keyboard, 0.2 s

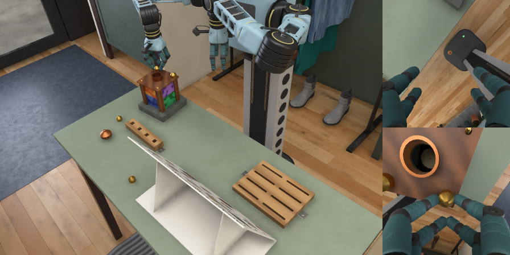R -207 730 1202, 1 100 1, -92 0 40, 19, tips 18 -17 131, 19 18 131, -19 6 127, -19 -5 127. L 45 644 1061, 0 100 0, 17 0 99, 79, tips 19 48 131, 19 -48 131, -19 -48 131, -19 48 131. Base. Camera 895, -6 67 74, 100 10 0

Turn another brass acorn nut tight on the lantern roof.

R> d2 s1 e7 x15
